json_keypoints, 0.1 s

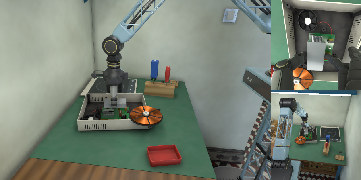R 791 -76 104, 0 -1 -100, 11 -99 1, 51, tips 0 -39 176, 30 109 169, 0 36 178, -30 109 168. Base. Camera 685 741 557, 0 -90 -43, -100 -2 4
{"arm": {"points": [790.9, -75.7, 224.2, 787.0, -41.1, 103.9, 795.1, -111.8, 104.4], "thumb": [0.0, -38.5, 175.7], "index": [30.3, 108.9, 169.0], "middle": [0.0, 36.0, 178.3], "ring": [-30.3, 109.1, 168.5]}, "base": [0.0, 0.0, 0.000]}

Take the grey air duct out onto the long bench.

{"arm": {"points": [755.2, -91.7, 252.0, 751.5, -64.6, 131.8, 758.1, -120.8, 132.2], "thumb": [0.0, -34.4, 175.0], "index": [30.3, 108.5, 169.2], "middle": [0.0, 30.2, 177.3], "ring": [-30.3, 108.8, 168.7]}}
